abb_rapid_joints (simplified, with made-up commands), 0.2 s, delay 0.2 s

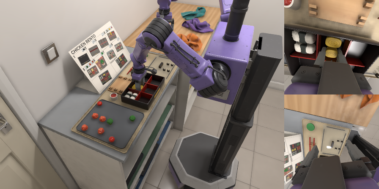R joints 159 39 25 109 110 84 -103, 464 -260 217, 0 0 -100, -93 -37 0, 94. L joints 134 6 27 106 -26 -46 58, 466 109 36, 0 0 -100, -1 -100 0, 38. Torso joints 740. Base. Camera 34 916 850, 34 -64 -69, -90 -43 -4
T_ROB_R: MoveAbsJ [158.6,38.9,24.8,109.2,109.6,84.3,-103.1], v10, fine, tool0;
T_ROB_R: g_MoveTo 94.0;
T_ROB_L: MoveAbsJ [134.3,6.3,27.0,106.1,-26.2,-46.0,58.3], v10, fine, tool0;
T_ROB_L: g_MoveTo 38.1;
Set_torso [739.8];
Set_base [0.0,0.0,0.0];

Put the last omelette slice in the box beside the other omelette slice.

T_ROB_L: MoveAbsJ [133.9,6.1,26.7,106.3,-26.8,-45.1,58.3], v10, fine, tool0;
T_ROB_L: g_MoveTo 36.0;
